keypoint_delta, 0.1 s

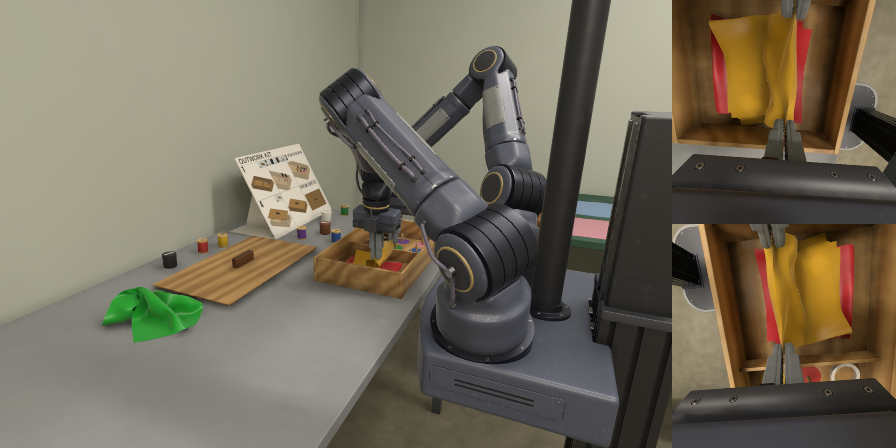R 162 419 1207, -7 99 -15, -90 0 44, 3. L 105 420 1089, 3 100 8, 90 1 -44, 3. Base. Camera 510, 0 30 95, 100 -1 0

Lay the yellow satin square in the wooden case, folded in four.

R510516495504501498496501502 L510517494504499499496499503 B500500500
